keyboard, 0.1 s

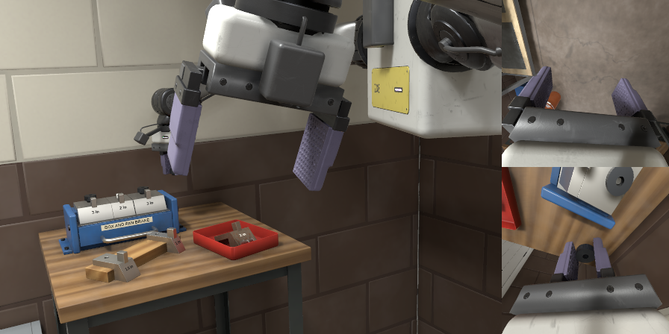R -210 223 1231, 0 100 0, -89 0 45, 27. L -5 61 361, -29 95 16, 92 23 31, 94. Base. Camera 371, -1 18 98, 100 5 0

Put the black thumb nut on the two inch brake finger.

R> a10 r2 s5 q4 x9
